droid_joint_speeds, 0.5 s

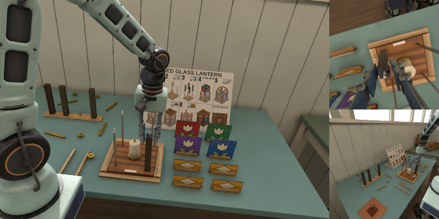R joints 37 8 -9 124 2 47 -47, 290 -261 172, 1 0 -100, 0 100 0, 31. Torso joints 358. Base. Camera -325 -319 657, 86 2 -51, 7 -99 8

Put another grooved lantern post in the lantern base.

[0.00, -0.03, 0.00, -0.02, -0.01, 0.04, 0.01, 0.71, 0.000, 0.000, 0.000, 0.000]
